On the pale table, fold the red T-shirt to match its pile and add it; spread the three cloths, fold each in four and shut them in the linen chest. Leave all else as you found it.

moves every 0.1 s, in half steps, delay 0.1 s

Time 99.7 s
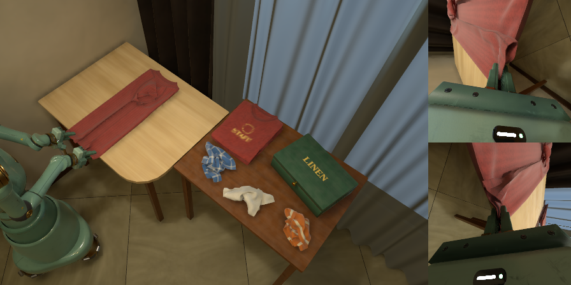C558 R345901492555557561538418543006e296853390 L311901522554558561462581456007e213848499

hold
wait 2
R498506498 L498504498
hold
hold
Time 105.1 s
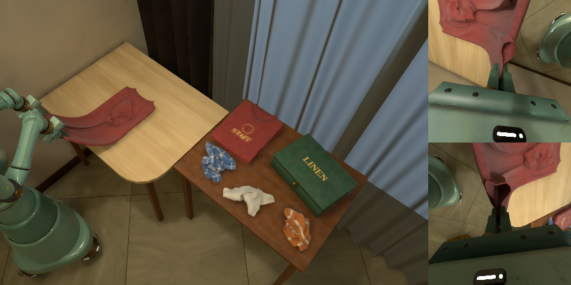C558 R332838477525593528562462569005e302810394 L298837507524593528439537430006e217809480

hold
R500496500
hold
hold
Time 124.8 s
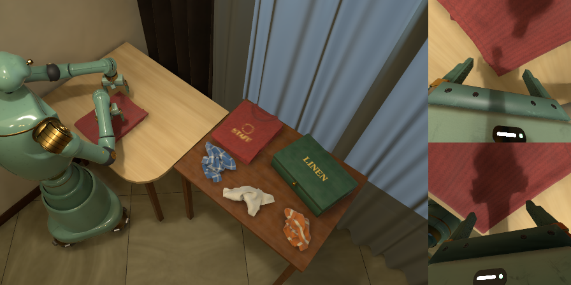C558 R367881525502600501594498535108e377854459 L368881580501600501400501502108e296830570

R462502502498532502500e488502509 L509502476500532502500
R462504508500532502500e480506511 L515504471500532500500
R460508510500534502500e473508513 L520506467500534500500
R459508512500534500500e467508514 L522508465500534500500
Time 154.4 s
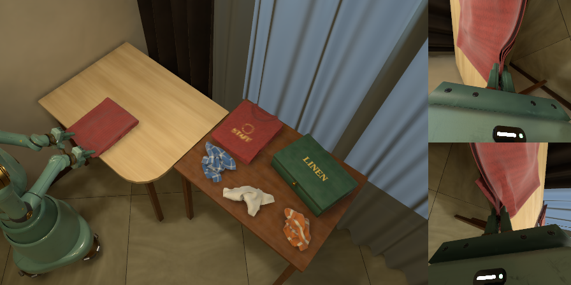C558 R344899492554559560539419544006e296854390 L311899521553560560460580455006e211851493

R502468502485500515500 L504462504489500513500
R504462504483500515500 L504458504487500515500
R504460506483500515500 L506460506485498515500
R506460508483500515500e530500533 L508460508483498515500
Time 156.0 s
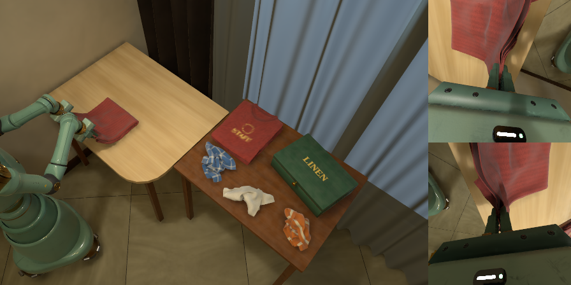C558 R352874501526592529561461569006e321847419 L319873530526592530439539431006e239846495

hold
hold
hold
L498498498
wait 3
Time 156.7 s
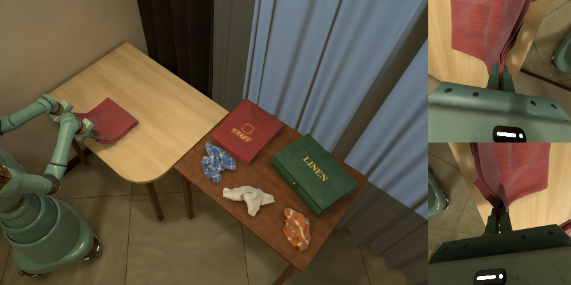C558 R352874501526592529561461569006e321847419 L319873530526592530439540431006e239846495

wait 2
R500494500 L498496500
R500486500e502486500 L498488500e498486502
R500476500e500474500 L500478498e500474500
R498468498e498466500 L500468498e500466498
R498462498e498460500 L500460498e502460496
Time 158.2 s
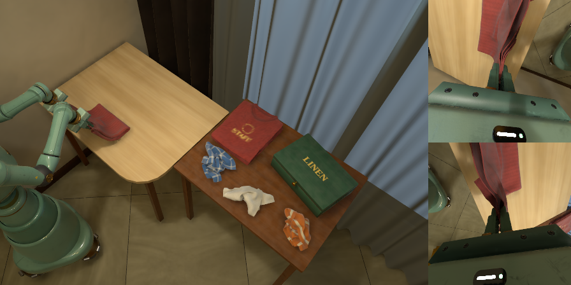C558 R352852501526592529561461569006e321825419 L319851530526592530439540431006e239825493

R500458498e498456500 L500458498e500456498
R500458500e498458500 L500460500e500458498
R498460500e498458500 L500460500e500458498
R498460500e500458500 L498458500e500458498
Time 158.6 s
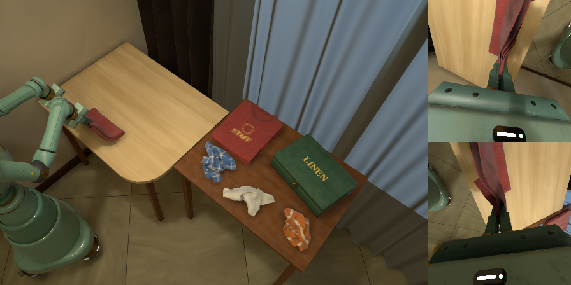C558 R352841501526592529561461569006e321814419 L319841530526592530439540431006e239813493

R500458498e498458500 L498458500e500458498
R500460498e498458500 L500462498e500458498
R500460500e498458500 L500460498e500458498
R500458500e500458500 L498458500e500458498
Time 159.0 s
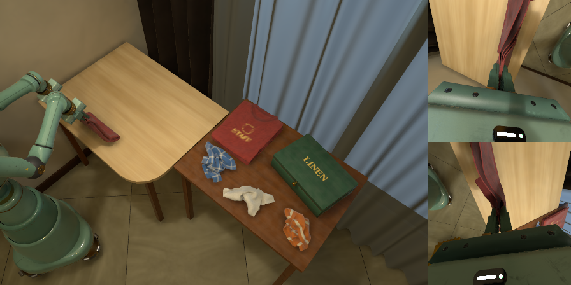C558 R352833501526592529561461569006e320805419 L319832530526592530439540431006e239804492

R500456500e500456500 L498456500e500458498
R498458498e500458500 L500458498e500458498
R498460498e498458500 L500460498e502458498
R500460498e498458500 L500460500e500458498
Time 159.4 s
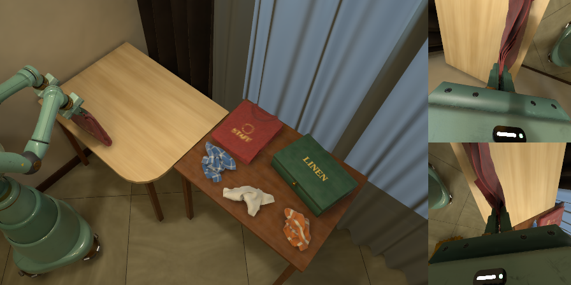C558 R352825501526592529561461569006e320798419 L319824530526592530439540431006e239797492

R500458500e500456500 L500458500e500456498
R500458500e500456500 L500456500e502456498
R500456500e500456500 L498456500e502458498
R498460498e498458500 L498460498e500458498
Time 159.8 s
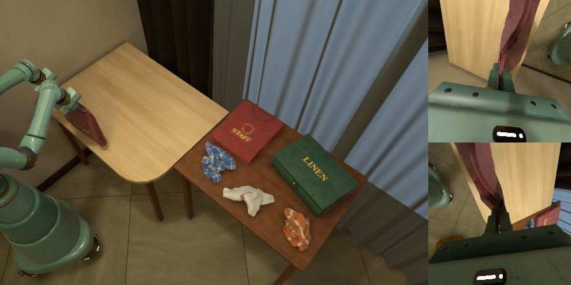C558 R352815501526592529561461569006e320786419 L319814530526592530439539431006e239786491

R498466498e496458498 L500466498e498458498
R500478498e496468498 L500476500e498468498
R500486500e498482500 L498486500e500484498
hold
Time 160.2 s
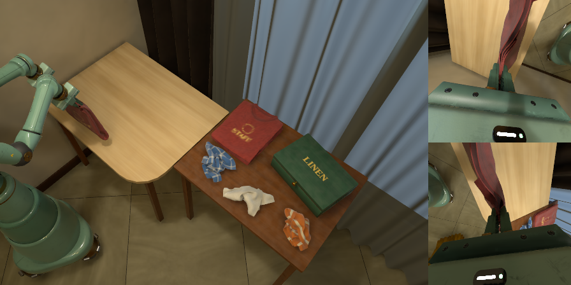C558 R352809501526592529561461569006e319779418 L319808530526592530439540431006e239779491

hold
hold
hold
hold
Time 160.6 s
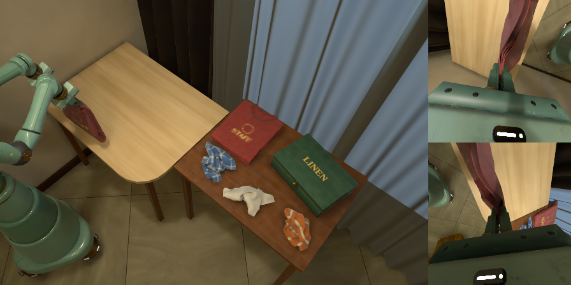C558 R352809501526592529561461569006e319779418 L319808530526592530439539431006e239779491

hold
Le491494526
Le483484555
L500498500e479476569
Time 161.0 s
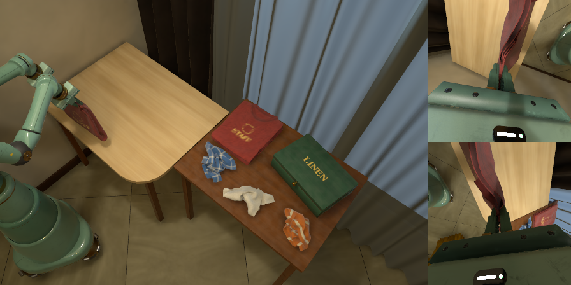C558 R352809501526592529561461569006e319779418 L319808530526592530439540431006e237778496

Le481470573
Le483464573
Le487456571
Le491452566
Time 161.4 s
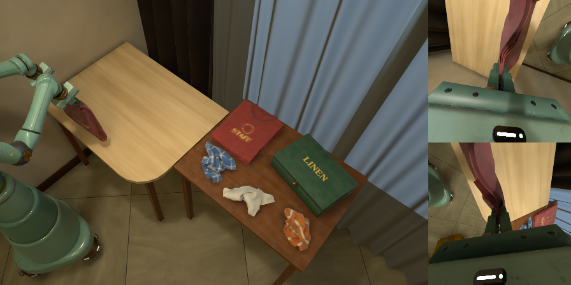C558 R352809501526592529561461569006e319779418 L319808530526592530439540431006e234773508

Le495448562
R498498498 L496498500e499448554
R494496494498500502500 L492496496496502502500e497466532
R487494487496500504500 L487494489494502504500e499488512
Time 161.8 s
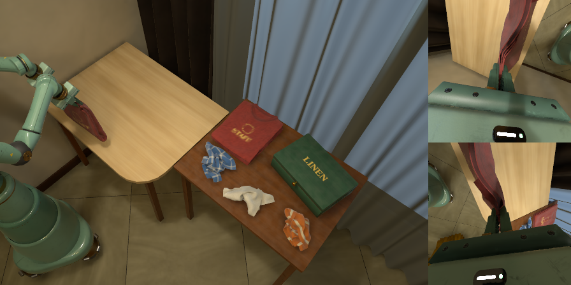C558 R352809501526592529561461569006e319779418 L319808530526592530439540431006e233762521

R483490479492500506500 L483490479492500506500
R477486473490500508500 L479488473490500508500
R475484471490500508500 L475486471490500510500
R475486471488500511500 L475486471488500511500
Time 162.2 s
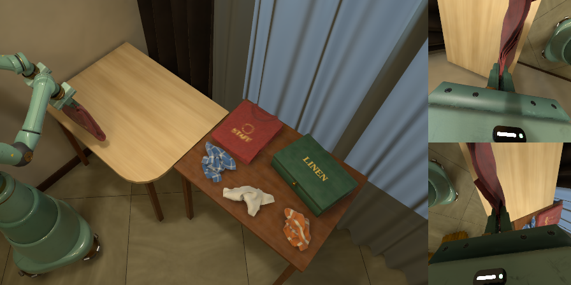C558 R348806496521595524563468571006e321780416 L315806525521595524437532429006e232761523

R475488471488500511500 L475486473488500509500
R475486471488500511500 L475488473490500508500
R475486471490500508500e534492490 L475488471490500510500
R475486471490500508500 L477486471488500511500
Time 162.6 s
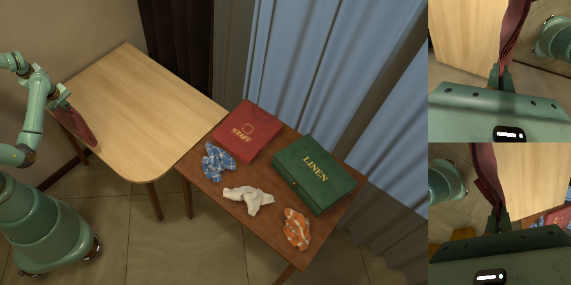C558 R342804490515597517565478573006e327779414 L309804519515597517435523427006e231760524

R477486469488500511500 L477486471488500509500
R477486471488500511500 L477488473490500508500
R481488479492500508500 L481490479492500508500
R487492487494500506500 L485492487494500506500
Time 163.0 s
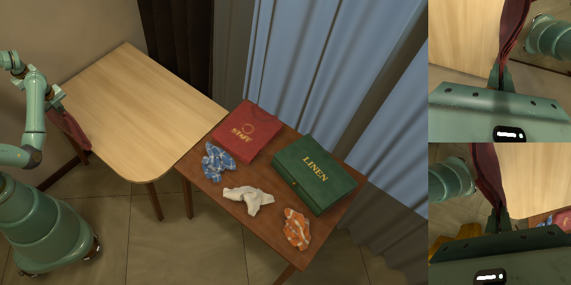C558 R338801485509599510566486574006e332777413 L305801514510599511434514426006e230759525

R494494492
hold
hold
hold
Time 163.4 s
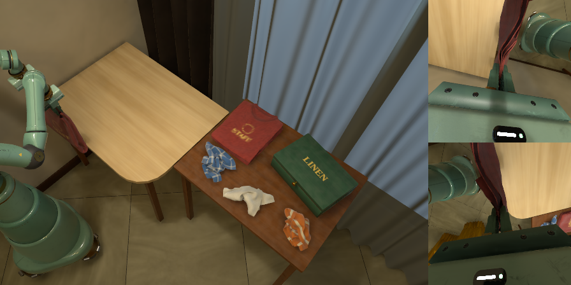C558 R336800483507599508566489574006e334776413 L303800512507599508434511426006e230758526

hold
hold
hold
hold
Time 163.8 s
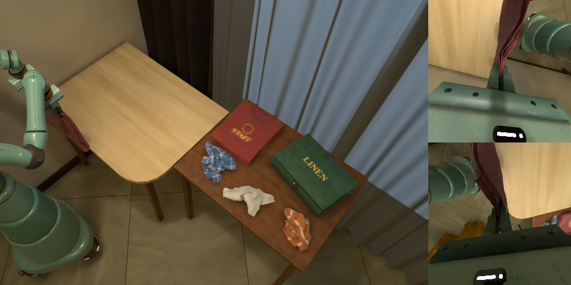C558 R336800483507599508566489574006e334776413 L303800512507599508434511426006e230758526

hold
hold
hold
hold
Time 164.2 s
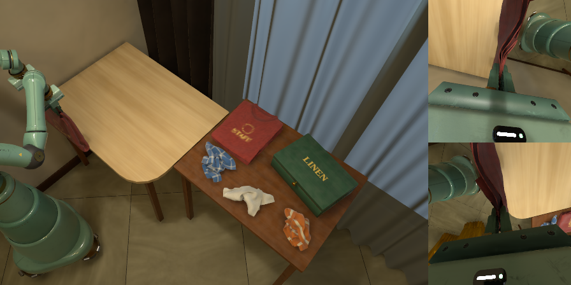C558 R336800483507599508566489574006e334776413 L303800512507599508434511426006e230758526

hold
hold
hold
B500497500
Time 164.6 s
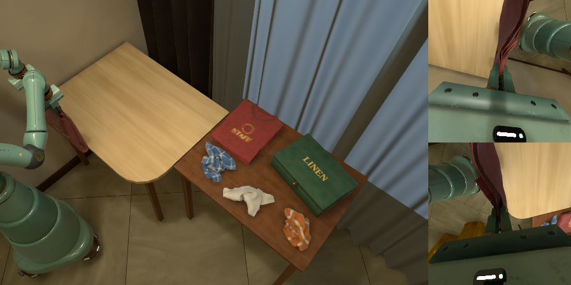C558 R336800483507599508566489574006e334776413 L303800512507599508434511426006e230758526

B502492500
B504486500
B505480500
B507474500
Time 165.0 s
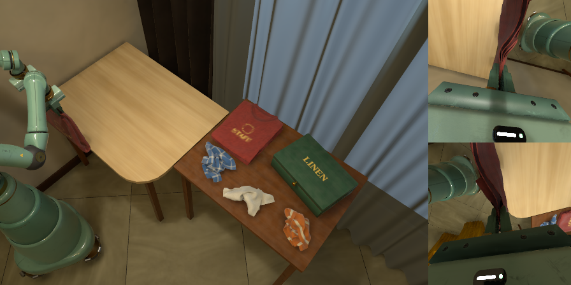C558 R340800481507599508566489574006e339776410 L307800510507599508434511426006e235758523

B509468500
R500500498 B510462500
B511457500
B513452500
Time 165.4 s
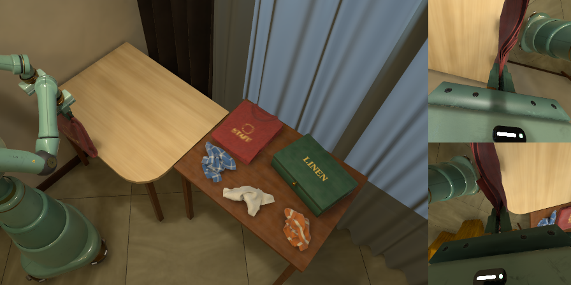C558 R353800474507599508566489574006e354776402 L321800503507599508434511426006e250758515

B514448500
B515445500
B516441500
B517438500
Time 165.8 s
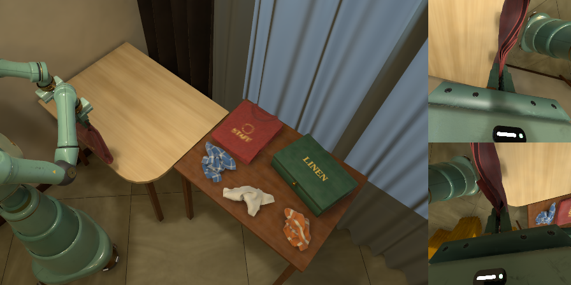C558 R375800463507599508566489574006e376776391 L342800493507599508434511426006e272758504

B517436500
B518435500
B518433500
B518434500
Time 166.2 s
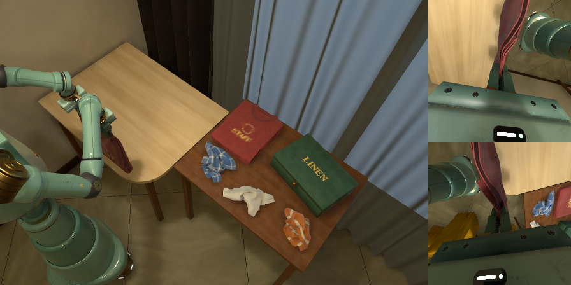C558 R398800452507599508566489574006e396776382 L365800481507599508434511426006e292758495

B518434500
B518436500
B517437500
B517438500
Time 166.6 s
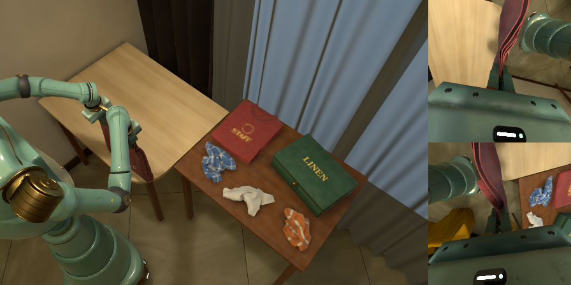C558 R427800437507599508566489574006e428776365 L395800467507599508434511426006e325758478

B516442500
B515444500
B514448500
B513453500
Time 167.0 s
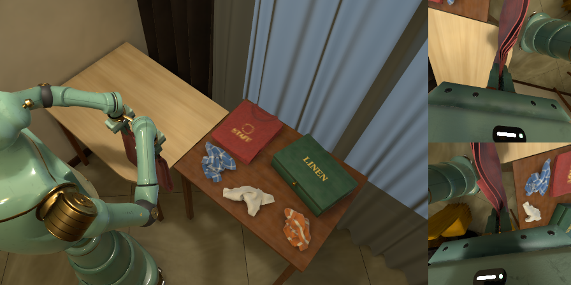C558 R451801425507599508566490574006e451776354 L418800455507599508434511426006e347758467

B511457501
B510463501
B509468500
B507474499
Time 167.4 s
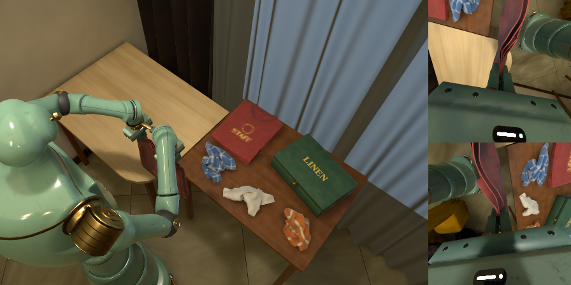C558 R467801417507599508566489574006e466776346 L434800447507599508434511426006e362758459

B505479500
B504485500
B502492500
B501497501
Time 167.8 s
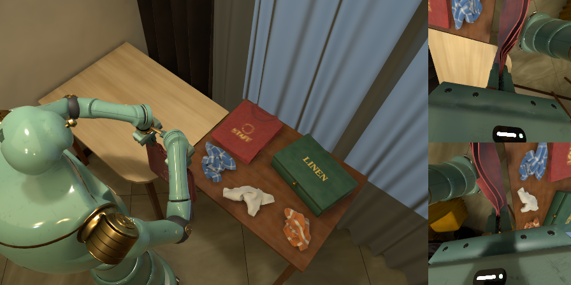C558 R474801414507599508566490574006e472776343 L441800443507599508434511426006e368758456

B503496502
B507492504
L504500498 B511487507
B514482510
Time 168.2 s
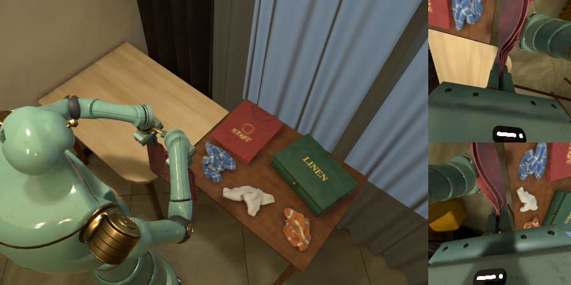C558 R475800414507599508565489575006e475776344 L442800443507599508434511425006e370758456

B517478512
B521474514
B524471515
B525468517
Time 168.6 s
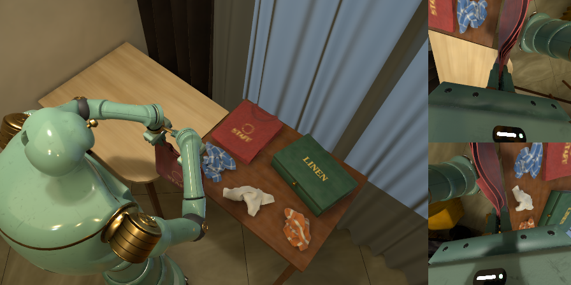C558 R486800416507599508563489577006e487776346 L452800444507599509437511423006e379758454

B527466518
B528465518
B529464519
B529464519
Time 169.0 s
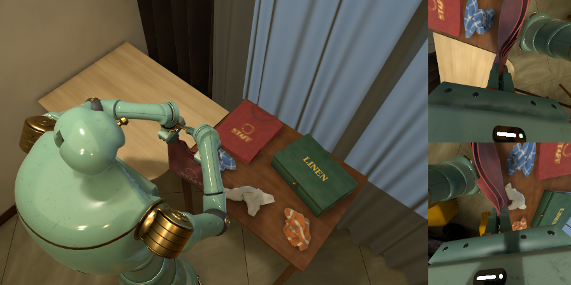C558 R503800421506599509558489581006e511776352 L468800447506599509442511419006e395758453

B529464519
B527466518
B526468517
B524470516
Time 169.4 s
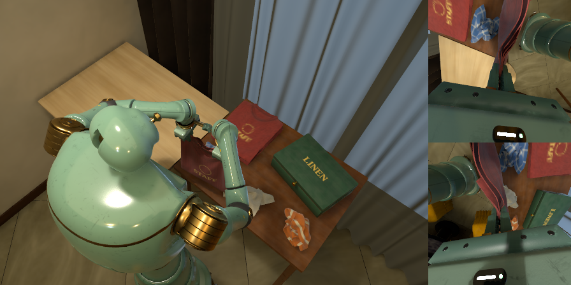C558 R519801427505599509554490584006e530776358 L482801450505599509446511416006e409758452

B521473514
B518477512
B515481510
B511486508
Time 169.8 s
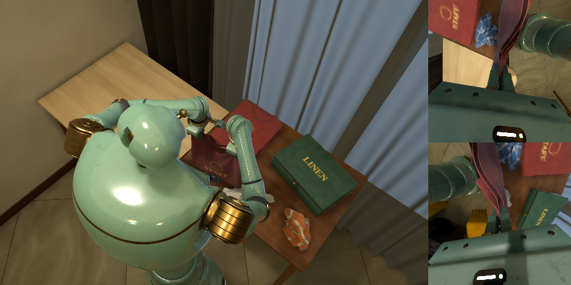C558 R529801431505599509550490586006e540776361 L491801453505599509449511414006e417758452

B508490505
hold
B502498501
B504499500
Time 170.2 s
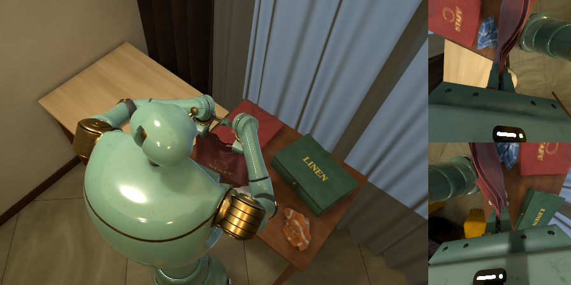C558 R533801433505599509549490586006e546776363 L495801454505599510451511414006e421758452

B508498500
B513497500
B517497500
B519496500
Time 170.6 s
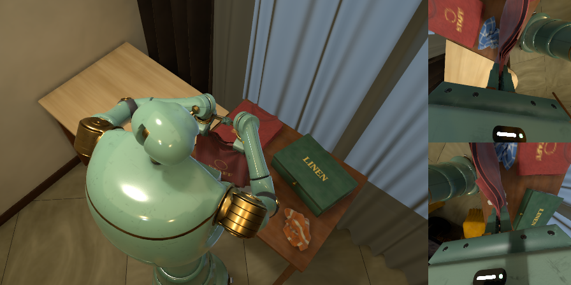C558 R535800435505599509549489587006e548776366 L497800456505599510451511414006e423758454

B522495500
B525495500
B526494500
B527493500
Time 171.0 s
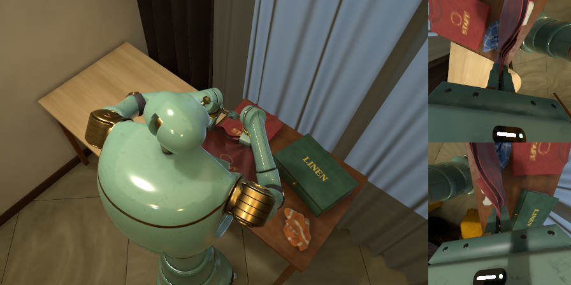C558 R541800442505599509549489587006e554776373 L503800464505599510451511414006e429758462

B528494500
B529494500
B527494500
B525494500
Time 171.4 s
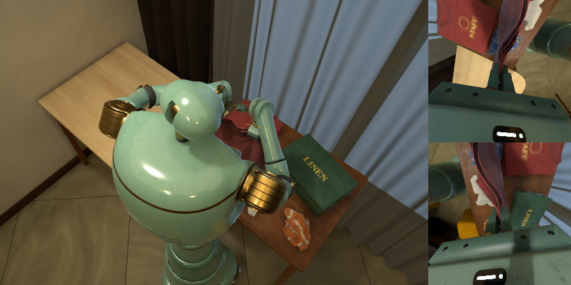C558 R550800451505599509549490587006e563776382 L512801473505599510451511414006e438758471

B524495499
B521495499
B518496500
B514497500
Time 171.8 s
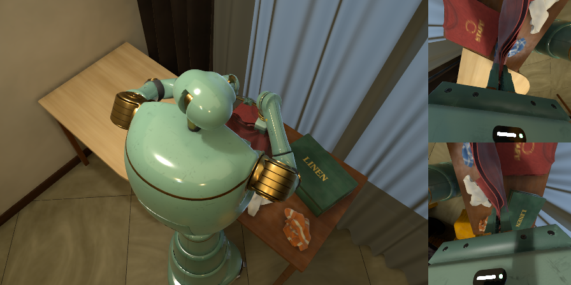C558 R558801460505599509549490586006e571776391 L520801482505599509451511414006e446758480

B510498500
B507498500
hold
hold
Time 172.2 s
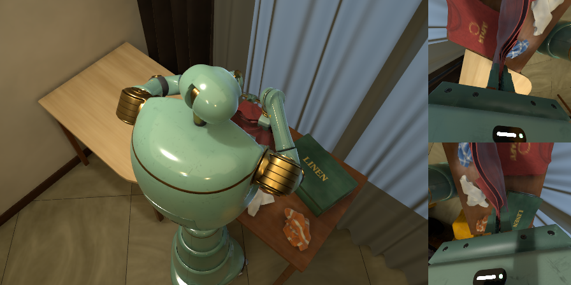C558 R560801463505599509549490586006e573776393 L522801485505599509451511414006e448758482

hold
hold
hold
hold
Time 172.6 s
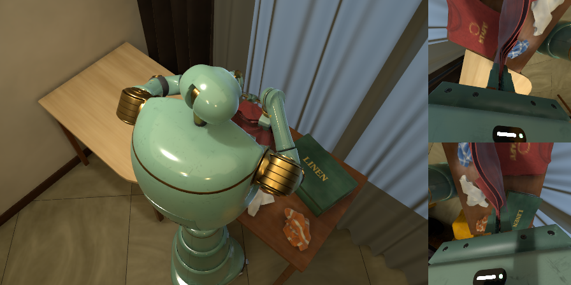C558 R561800463505599509549489586006e573776393 L522800484505599510451511414006e448758482

hold
hold
hold
hold
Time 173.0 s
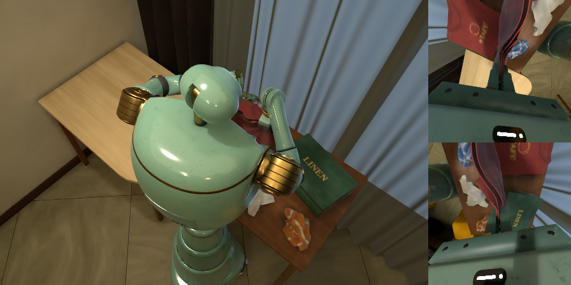C558 R561800463505599509549490586006e573776393 L522801484505599510451511414006e448758482

hold
hold
R494500504500502500500 L496500506500502500500
R488502509500504500500 L491502514500504500500
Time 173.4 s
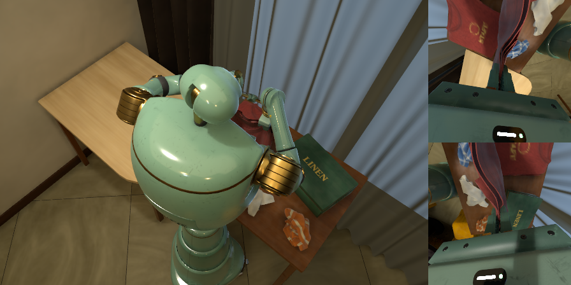C558 R560801463505599509550490586006e573776394 L522801485505599510450511414006e448758482

R481504517500506500500 L485504525500506500500
R475506523500506500500 L483506531500506500500
R473506525500508500500 L482508535500508500500
R473506525500508500500 L480508537500508500500
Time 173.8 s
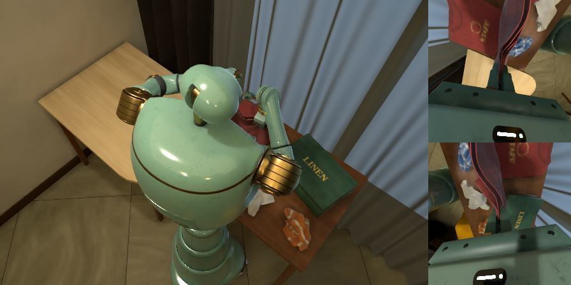C558 R556802467505599509553490584006e569776397 L519802490505599509447511416006e446758483

R473506523500508500500 L482506535500508500500
R473506523500508500500 L482506535500508500500
R473506523502508500500 L482508535500508500500
R473506525502508500500 L480506537500508500500
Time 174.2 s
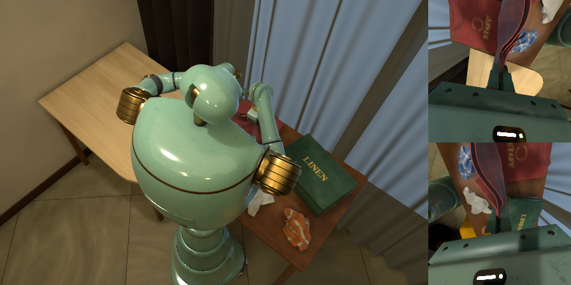C558 R550804473506599508559490580006e558776402 L515804499506599509441510420006e441757483

R473508525500510500500e469492519 L480506537500508500500
R475506523500508500500 L482506533500508498500
R481504517500506500500 L485504527500508500500
R486502511 L489502519
